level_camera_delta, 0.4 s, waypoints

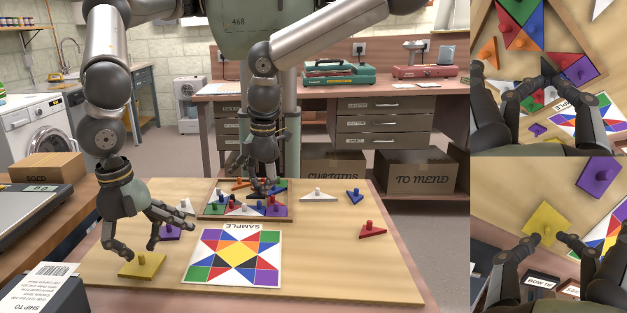R -206 387 546, 9 99 5, 85 -10 52, 23, tips 0 -21 145, 23 103 129, 0 19 147, -23 101 131. L 40 381 768, -6 99 9, 56 11 -82, 9, tips 0 13 145, 23 -95 135, 0 -13 147, -23 -98 133. Base. Camera 1243, -2 36 93, 100 6 0

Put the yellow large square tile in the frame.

R500516500500499500501t500500500i500500500m500500500r500502498 L500521500500499500491t500497499i500500500m500505499r500500500 B500500500
